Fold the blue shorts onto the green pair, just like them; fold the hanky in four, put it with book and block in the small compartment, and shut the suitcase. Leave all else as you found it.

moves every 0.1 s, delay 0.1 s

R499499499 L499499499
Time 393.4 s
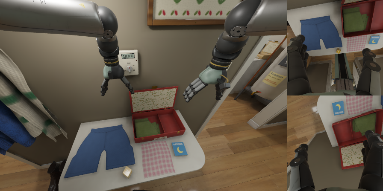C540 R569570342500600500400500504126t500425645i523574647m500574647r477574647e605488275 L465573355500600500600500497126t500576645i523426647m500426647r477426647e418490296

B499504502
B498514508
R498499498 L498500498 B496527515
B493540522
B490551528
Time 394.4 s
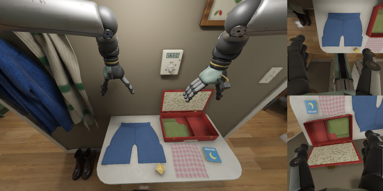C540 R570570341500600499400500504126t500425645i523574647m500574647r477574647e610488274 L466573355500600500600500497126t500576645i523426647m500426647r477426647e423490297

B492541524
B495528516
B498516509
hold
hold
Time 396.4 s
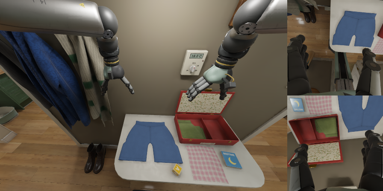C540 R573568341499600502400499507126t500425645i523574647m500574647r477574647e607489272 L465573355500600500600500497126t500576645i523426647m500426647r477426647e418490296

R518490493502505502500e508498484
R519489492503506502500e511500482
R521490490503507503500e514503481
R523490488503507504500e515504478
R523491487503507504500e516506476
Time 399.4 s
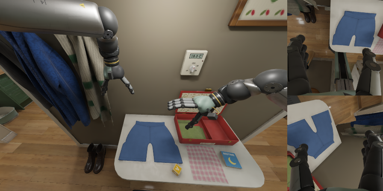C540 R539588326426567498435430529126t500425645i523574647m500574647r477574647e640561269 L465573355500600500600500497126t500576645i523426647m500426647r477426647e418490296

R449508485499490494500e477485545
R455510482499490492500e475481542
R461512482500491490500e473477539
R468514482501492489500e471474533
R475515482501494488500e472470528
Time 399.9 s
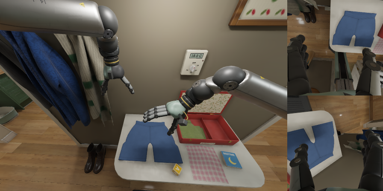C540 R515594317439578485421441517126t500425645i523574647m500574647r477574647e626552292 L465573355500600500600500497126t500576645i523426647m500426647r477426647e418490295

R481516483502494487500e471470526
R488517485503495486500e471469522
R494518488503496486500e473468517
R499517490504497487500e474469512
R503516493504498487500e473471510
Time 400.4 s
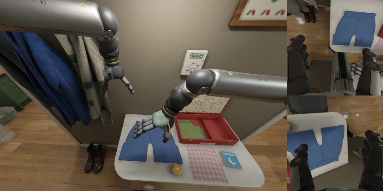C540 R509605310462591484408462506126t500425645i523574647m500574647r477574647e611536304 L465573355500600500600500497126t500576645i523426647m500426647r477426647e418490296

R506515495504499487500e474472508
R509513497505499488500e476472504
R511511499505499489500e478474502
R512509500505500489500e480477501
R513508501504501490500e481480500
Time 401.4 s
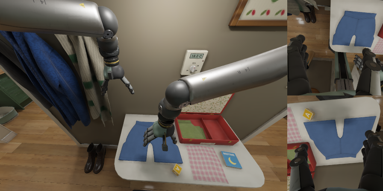C540 R521616311497600498400497503126t500425645i523574647m500574647r477574647e590511306 L465573355500600499600500497126t500576645i523426647m500426647r477426647e418490296

R504501500e495496500
Re498499500
hold
hold
hold
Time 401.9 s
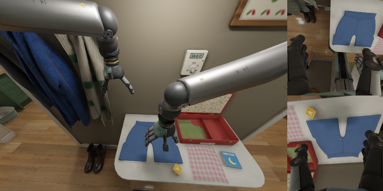C540 R522616311500600500400500503126t500425645i523574647m500574647r477574647e588508306 L465573355500600500600500497126t500576645i523426647m500426647r477426647e418490296

hold
hold
hold
R500499498
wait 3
R494500499t500502500i500499500m500499500r500499500 L503505500t500497500i500503500m500503500r500503500
R488501499t500506502i500497501m500497501r500497501 L506511501t500494502i500503501m500503501r500503501
R485503500t500501500i500499500m500499500r500499500 L507515502t500499500i500501500m500501500r500501500
R484504500t500503500i500496500m500496500r500496500 L507516503t500498500i500503500m500503500r500503500
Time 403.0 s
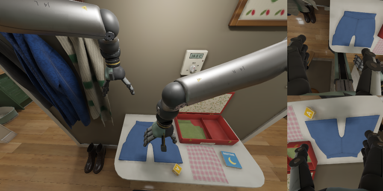C539 R519616311500600500400500503126t500427646i523573647m500573647r477573647e585509307 L467575356500600499600500497126t500573645i523428647m500428647r477428647e419491297

R482504500501500500500t500503499 L508517503t500497499i500504499m500504499r500504499
R481504499t500504499i500495499m500495499r500495499 L509518503t500495500i500505500m500505500r500505500
R481505499t500506499i500494499m500494499r500494499 L509519503t500493500i500506500m500506500r500506500
R481506500t500509500i500492500m500492500r500492500 L510520503t500491500i500506500m500506500r500506500
R481507501t500509500i500495500m500495500r500495500 L510522503t500491500i500508500m500508500r500508500
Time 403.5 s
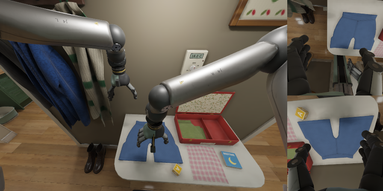C540 R510619311500600500400500503115t500432645i523565647m500565647r477565647e575511311 L471585358500600499600500497115t500567646i523434647m500434647r477434647e421496302

R480508500t500508500i500494500m500494500r500494500e477505506 L510523504t500492500i500509500m500509500r500509500
R479508499t500506500i500493500m500493500r500493500 L510524504t500494499i500510500m500510500r500510500
R479509500t500506500 L510525503t500494499i500510500m500510500r500510500
R480510500t500506499i500493500m500493500r500493500 L510526503t500494499i500510500m500510500r500510500
R480511500t500507499i500494500m500494500r500494500 L510526504t500493500i500504500m500504500r500504500
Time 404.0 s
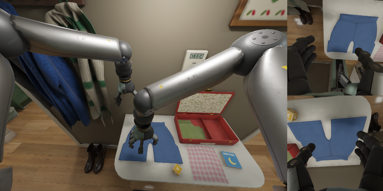C540 R499624311500600500400500503094t500443645i523555647m500555647r477555647e563514314 L476598360500600499600500497090t500556645i523448647m500448647r477448647e425503309

R480512500t500507500i500492500m500492500r500492500 L509526504t500493500i500505500m500505500r500505500
R481513500t500507500 L509527503501500500500t500492500i500505500m500505500r500505500
R482513500t500507500i500493500m500493500r500493500 L508528503t500491500
R482513499t500507500i500494500m500494500r500494500 L508528503t500491500i500505500m500505500r500505500
R483514499t500507500i500495500m500495500r500495500e479510501 L508528503t500492500i500505500m500505500r500505500
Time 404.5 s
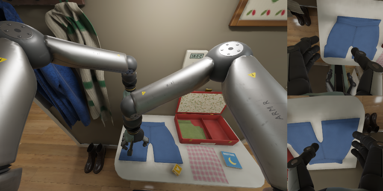C540 R488631312500600500400500503076t500453645i523546647m500546647r477546647e552520316 L481613363500600500600500497072t500546645i523457647m500457647r477457647e430511315

R484514500t500507500i500495500m500495500r500495500 L507528503t500492500i500506500m500506500r500506500
R485514500t500504500i500495500m500495500r500495500 L506527503t500496500i500505500m500505500r500505500e507523510
R486514500t500504500i500495500m500495500r500495500 L505527502t500495500i500505500m500505500r500505500e505526510
R487514500t500505500i500495500m500495500r500495500 L504527502t500495500i500505500m500505500r500505500
R488514499i500495500m500495500r500495500 L504527502t500495500i500505500m500505500r500505500
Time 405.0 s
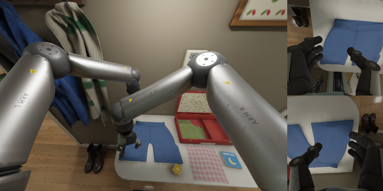C540 R479639312500600500400500503060t500460645i523538647m500538647r477538647e542526316 L484629365500600500600500497056t500537645i523464647m500464647r477464647e434522321

R489515499t500505500i500495500m500495500r500495500 L504526502t500495500i500505500m500505500r500505500
R490516499t500505500i500495500m500495500r500495500 L504525501t500493498i500504499m500504499r500504499
R490517499t500505500i500495500m500495500r500495500 L503525501t500484496i500509498m500509498r500509498e506523506
R491517499t500508498i500496499m500496499r500496499 L503524501t500498500i500503500m500503500r500503500e504527506
R492517500t500517495i500491498m500491498r500491498e489518500 L502523501t500499500
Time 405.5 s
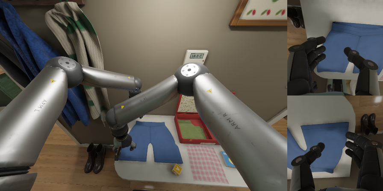C540 R473648312500600500400500503047t500467645i523531647m500531647r477531647e534533316 L486643367500600500600500497039t500528644i523471646m500471646r477471646e437533324

R493516500t500502500i500498500m500498500r500498500e494524502 L502521501t500504502i500500501m500500501r500500501
R494516499t500501500i500499500m500499500r500499500e496524502 L502520501t500502501
R495516499t500496502i500501501m500501501r500501501e496523501 L503520500
R496514499e498522501 L502517501
R496513499501501500500e499524501 L501517500e505519501
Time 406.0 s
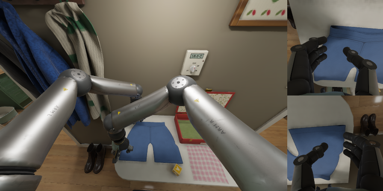C540 R469657312500600500400500503035t500474644i523527646m500527646r477527646e531544316 L487656368500600500600500497037t500528645i523473647m500473647r477473647e440543325

R497513499t500502500e498520500 L501515500
R498511499500500500500t500500501i500499500m500499500r500499500 L501514499
R499506500t500499500 L501507500
Rt500499500
hold
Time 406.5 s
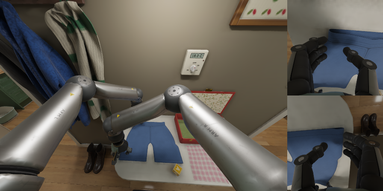C540 R467663312500600500400500504036t500473645i523526646m500526646r477526646e530552316 L487663368500600500600500497037t500528645i523474647m500474647r477474647e441549326

hold
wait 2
L500498498
hold
R501499499 L501498498
hold
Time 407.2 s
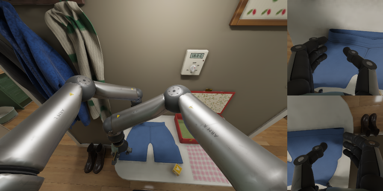C540 R467663312500600500400500504036t500473645i523526646m500526646r477526646e530552316 L487663368500600500600500497037t500528645i523474647m500474647r477474647e441549326

hold
R501502499 L500502499
R502505499e502510501 L500506499
R501508499e503514500 L500508499
R501509499e502515500 L500509499
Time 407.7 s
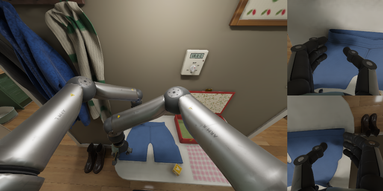C540 R467665312500600500400500503036t500473645i523526646m500526646r477526646e530554317 L487665368500600500600500497037t500528645i523474647m500474647r477474647e441550326

R501509499e503515500 L500509499
R502508499e503514500 L500507499e500513500
Re501506500 L501501500
L500501499
hold
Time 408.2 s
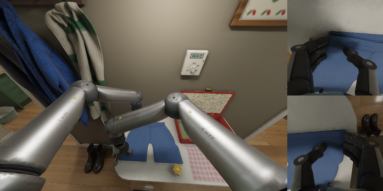C540 R467669312500600500400500503036t500473645i523526646m500526646r477526646e531560316 L487669368500600500600500497037t500528645i523474647m500474647r477474647e442554326

hold
hold
R500500499 L501500499
R500502499 L501501499
R501502499 L500502498
R501502499 L500502499
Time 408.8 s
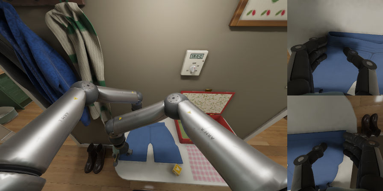C540 R467670312500600500400500503036t500473645i523526646m500526646r477526646e531561316 L487670369500600500600500497037t500528645i523474647m500474647r477474647e442554326

R501502499 L500502499
R501502499 L501503499
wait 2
L500502499
Lr500501500
Rt500499501
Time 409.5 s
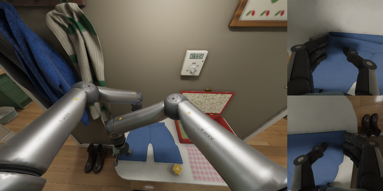C539 R467670313500600500400500503036t500473644i523526646m500526646r477526646e531561317 L487670369500600500600500497037t500528645i523474647m500474647r477474646e442555326

Lm500501500
Rt500500501i500499500m500499500r500499500 Lt500499500i500502500m500502500r500502500
R502502499t500503500 L501502498t500497500r500501500
R503502499t500511497i500494499m500494499r500494499 L502502498t500489497i500506499m500506499r500505499
R503502499t500521492i500489497m500489497r500489497 L503502499t500479493i500511497m500511497r500511497
R503501499t500529487i500484495m500484495r500484495 L503502499t500471487i500516495m500516495r500517495
R503501499t500524489i500486496m500485496r500486496 Lt500475488i500515495m500515495r500515496
R503500498t500515494i500490498r500490498 L503500498t500484493i500511497m500511497r500511497
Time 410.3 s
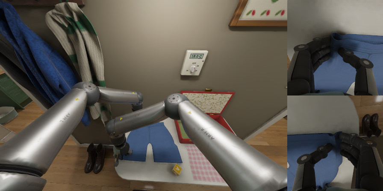C540 R468671313500600500400500503008t500490639i523516644m500516644r477516644e532561317 L488671369500600500600500497008t500511639i523484644m500484644r477483644e443555326

R503500498t500506499i500494500m500492499 L503500498t500493499i500506500m500509499r500506500
R503501498t500503501i500497501r500497501 L503501498t500495500i500503501
R503502499 L503502499
R504502499t500505499i500497500m500489498r500496500 L504503499t500492497i500505498m500512496r500507498
R505502499t500513494i500493498m500485495r500492497 L504503499t500486493i500509497m500516495r500510497
